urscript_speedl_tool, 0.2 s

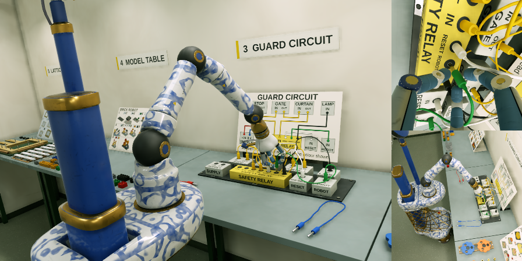R 275 485 1282, 33 91 26, 70 -42 57, 23, tips 0 -19 147, 17 11 147, -17 10 147. Base. Camera 1322, -3 24 97, 99 12 0

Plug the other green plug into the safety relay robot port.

speedl(in_tool([0.001, 0.025, -0.036, 0.56, 0.00, 0.00]), a=5)
rq_move(215)
set_thumb([0.000, 0.000, 0.000])
set_index([-0.003, -0.005, -0.003])
set_middle([0.000, 0.000, 0.000])
set_base([0.000, 0.000, 0.00])
